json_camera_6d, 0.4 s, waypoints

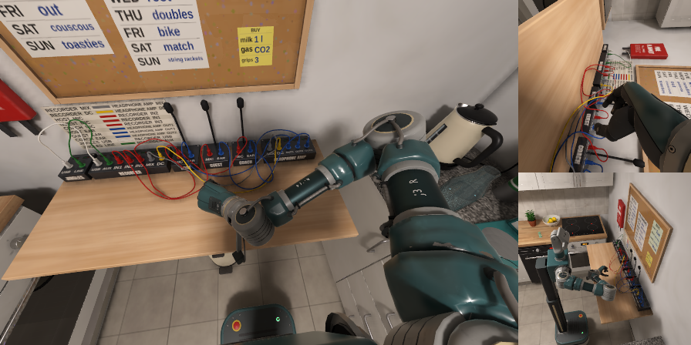R -126 63 571, -5 -22 97, -99 -13 -8, 22, tips 14 21 124, 15 73 125, 6 43 74, -10 40 66, -22 39 59. Base. Head -7 52. Camera 1528, 0 -62 -78
{"arm": {"position": [-0.126, 0.063, 0.571], "rotation": [-0.145, 0.967, 0.209, -0.988, -0.131, -0.076], "gripper": 0.022, "thumb": [0.014, 0.021, 0.124], "index": [0.015, 0.073, 0.125], "middle": [0.006, 0.043, 0.074], "ring": [-0.010, 0.040, 0.066], "little": [-0.022, 0.039, 0.059]}, "base": [0.000, 0.000, 0.000], "head": [-0.121, 0.900]}

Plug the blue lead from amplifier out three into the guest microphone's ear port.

{"done": true}
